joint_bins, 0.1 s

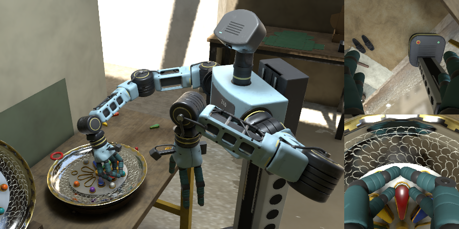R joints 84 19 -96 63 113 -83 -10, 503 -52 85, -32 27 -91, 64 76 0, 0, tips 19 -8 128, 19 6 126, -19 17 131, -19 -17 131. L joints 161 75 -131 118 117 -107 131, 353 325 333, 0 0 -100, 0 -100 0, 112, tips 19 66 131, 19 -66 131, -19 -66 131, -19 66 131. Torso joints 684. Base. Camera 567 944 919, -24 -83 -50, -96 27 1

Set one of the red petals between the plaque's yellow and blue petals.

128 128 128 128 128 128 128 3 128 125 129 128 132 129 128 132 129 128 124 129 128 128 128 128 128 128 128 255 128 128 128 128 128 128 128 128 128 128 128 128 128 128 128 128
